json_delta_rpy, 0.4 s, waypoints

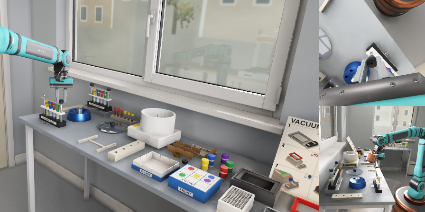R 635 90 149, 0 0 -100, -76 65 0, 25. Camera -383 -913 533, 89 38 -26, 41 -90 10

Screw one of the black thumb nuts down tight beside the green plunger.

{"arm": {"position": {"x": -0.4, "y": 0.4, "z": -0.2}, "rotation": {"roll": -0.1, "pitch": 0.0, "yaw": -51.3}, "grip": 0.00}}
